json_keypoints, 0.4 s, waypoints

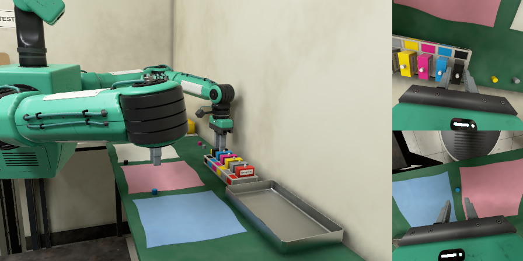R 400 -99 111, 0 0 -100, -23 97 0, 34. L 637 146 58, 0 -2 -100, -23 97 -2, 31. Base. Camera 409 -997 428, 12 96 -25, 99 -11 2
{"right": {"points": [400.2, -98.7, 230.9, 406.4, -125.1, 110.9, 394.1, -72.4, 110.9]}, "left": {"points": [637.1, 148.6, 178.1, 631.0, 170.6, 57.5, 642.9, 120.8, 58.7]}, "base": [0.0, 0.0, 0.000]}

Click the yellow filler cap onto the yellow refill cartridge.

{"right": {"points": [400.0, -98.6, 230.9, 406.3, -125.2, 110.9, 394.4, -72.4, 110.8]}, "left": {"points": [637.4, 148.3, 184.6, 631.8, 168.3, 64.1, 642.1, 123.2, 65.0]}, "base": [0.4, 0.2, 0.000]}
